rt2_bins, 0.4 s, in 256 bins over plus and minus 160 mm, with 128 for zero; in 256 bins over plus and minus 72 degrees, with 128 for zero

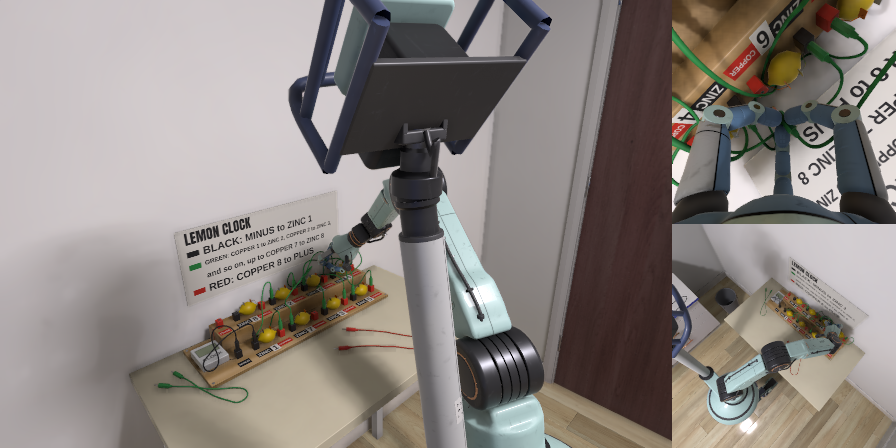R 655 -173 127, 68 30 -67, 58 33 74, 8, tips 0 -12 130, 10 4 132, -12 5 131. Base. Camera -300 563 697, 72 -60 -34, -65 -76 -4

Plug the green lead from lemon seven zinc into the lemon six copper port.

0 130 128 121 128 128 128 255 128 132 125 130 126 130 127 125 130 128 128 128
